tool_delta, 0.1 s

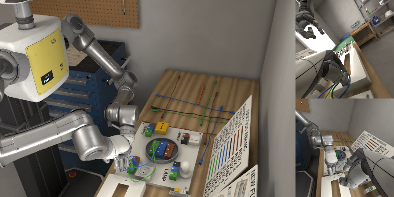R -140 725 728, -22 93 28, 80 0 61, 14, tips 15 29 134, 16 71 135, 7 47 80, -11 43 71. L -138 899 824, -5 94 -34, 13 34 93, 0, tips 19 -46 123, 19 -59 125, 7 -48 68, -11 -46 60. Base. Camera 966, -2 56 83, 100 3 0

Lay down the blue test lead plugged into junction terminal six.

R500500500500500500499t500500500i500499501m500500499r500500500 L500500500500500500500t499498501i501503500m500501503r500501503 B500500500
